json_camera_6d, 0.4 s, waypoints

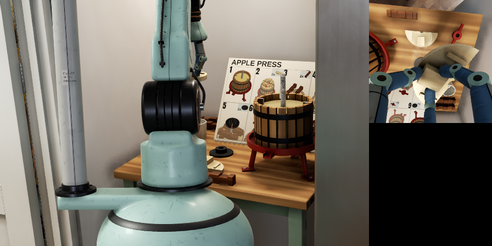R 24 -159 1864, 3 97 25, -59 -19 79, 31, tips 0 -22 145, 21 11 146, -22 11 146. Base. Camera 1423, -6 -95 -30
{"arm": {"position": [0.024, -0.159, 1.864], "rotation": [-0.810, 0.171, -0.561, -0.585, -0.190, 0.788], "gripper": 0.031, "thumb": [0.000, -0.022, 0.145], "index": [0.021, 0.011, 0.146], "middle": [-0.022, 0.011, 0.146]}, "base": [0.000, 0.000, 0.000]}

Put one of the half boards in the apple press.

{"arm": {"position": [0.088, -0.153, 1.801], "rotation": [-1.000, 0.019, -0.020, -0.024, -0.236, 0.971], "gripper": 0.017, "thumb": [0.000, -0.018, 0.144], "index": [0.010, 0.008, 0.142], "middle": [-0.011, 0.008, 0.142]}, "base": [0.000, 0.000, 0.000]}
